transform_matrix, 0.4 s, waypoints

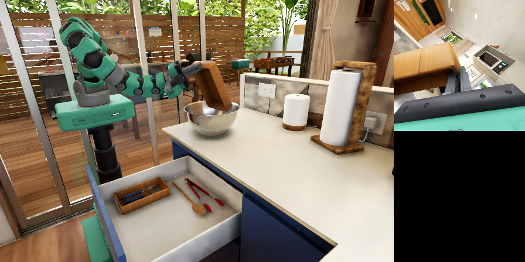R 524 368 594, 54 76 36, 8 -47 88, 7. Camera 1337 -171 689, -79 49 -37, 55 84 -5
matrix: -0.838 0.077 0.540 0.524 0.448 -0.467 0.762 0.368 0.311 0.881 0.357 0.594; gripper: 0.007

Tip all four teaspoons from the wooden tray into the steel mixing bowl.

matrix: -0.838 0.075 0.540 0.522 0.447 -0.470 0.761 0.384 0.311 0.879 0.361 0.621; gripper: 0.000
